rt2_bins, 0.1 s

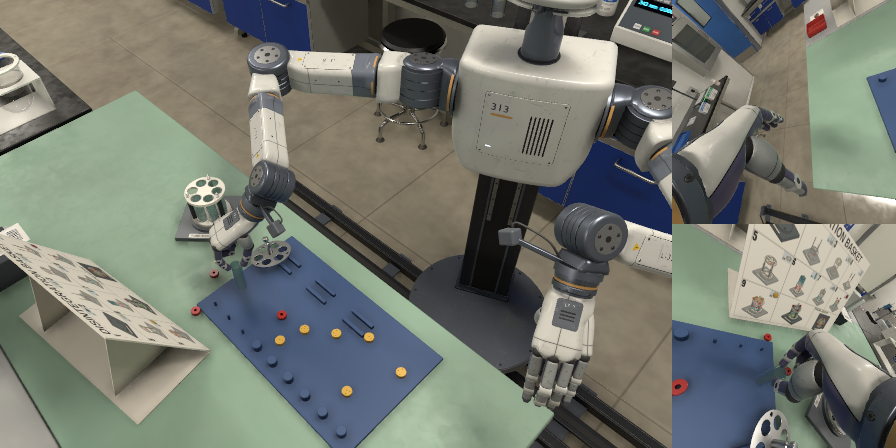R 503 -504 90, 4 -4 -100, 64 -77 5, 10, tips 15 29 124, 16 62 125, 6 44 69, -10 40 61, -21 40 55. L 608 112 230, 0 0 -100, -100 0 0, 96, tips 15 12 123, 21 -106 124, 4 -106 125, -13 -107 122, -28 -104 102. Base. Camera 1084 14 1008, -61 -28 -74, -37 93 -6

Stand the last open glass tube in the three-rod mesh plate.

0 128 128 129 128 128 128 255 128 128 128 128 128 128 128 128 127 128 128 128 128 128 128 128 128 128 128 128 128 0 128 128 128 128 128 128 128 128 128 128 128 128 128 128 128 128 128 128
